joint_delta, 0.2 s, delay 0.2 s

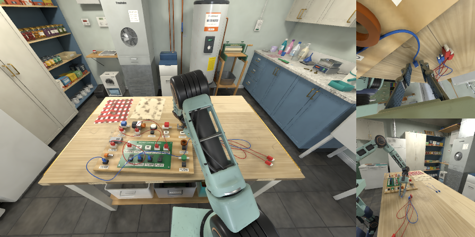R joints -27 51 -12 96 -23 64 146, 455 -4 29, -26 -60 -76, 92 -39 0, 28. Torso joints 413. Base. Camera 3 140 675, 73 5 -68, 6 -100 0

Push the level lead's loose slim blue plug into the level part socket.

R499495500499501506498499 B500500500
